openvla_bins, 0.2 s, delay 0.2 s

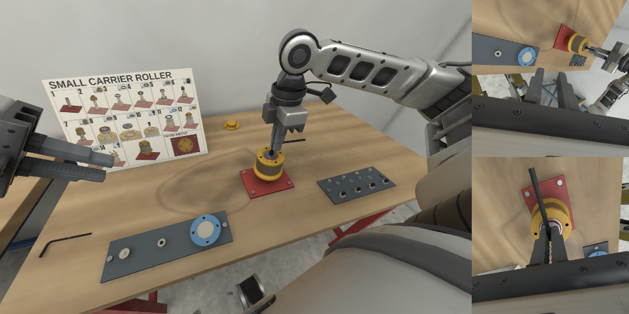R 107 -33 419, 0 72 69, 21 68 -70, 6. L -210 17 243, 63 29 72, 63 -73 -27, 22. Base. Camera 421, 0 -72 -70

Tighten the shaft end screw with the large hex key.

128 124 124 128 123 123 0 128 128 128 128 128 128 50 128 128 128
